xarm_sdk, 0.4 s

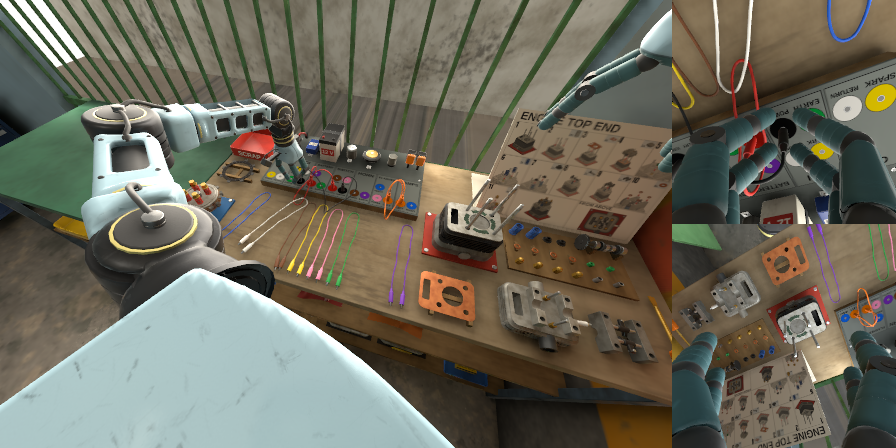R 547 -25 1228, 0 0 -100, 0 100 0, 112, tips 19 -66 131, 19 66 131, -19 66 131, -19 -66 131. L 437 541 886, 8 0 -100, -6 100 0, 14, tips 19 15 131, 19 -15 131, -19 -14 131, -19 14 131. Base. Head 43 54. Camera 108 52 1400, 43 40 -81, 68 -74 0
right.set_servo_cartesian([547.5, -24.8, 1228.4, -179.9, 0.0, -180.0])
right.set_gripper_position(850)
right.move_thumb(18.6, -65.9, 131.2)
right.move_index(18.6, 65.7, 131.2)
right.move_middle(-18.6, 65.7, 131.2)
right.move_ring(-18.6, -65.7, 131.2)
left.set_servo_cartesian([437.5, 541.2, 886.1, -180.0, 4.8, -176.4])
left.set_gripper_position(104)
left.move_thumb(18.6, 14.9, 131.0)
left.move_index(18.6, -15.0, 131.0)
left.move_middle(-18.6, -13.7, 130.9)
left.move_ring(-18.6, 13.8, 130.5)
base.move(0.0, 0.0, 0.0)
head.move(42.6, 53.7)

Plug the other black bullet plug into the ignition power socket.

right.set_servo_cartesian([547.7, -24.6, 1228.1, -179.9, -0.1, -180.0])
left.set_servo_cartesian([436.5, 540.3, 885.8, -180.0, 4.8, -176.4])
left.set_gripper_position(65)
left.move_thumb(18.6, 11.3, 131.0)
left.move_index(18.6, -11.3, 130.9)
left.move_middle(-18.6, -11.3, 130.9)
left.move_ring(-18.6, 10.7, 131.4)
base.move(0.0, -0.1, 0.0)
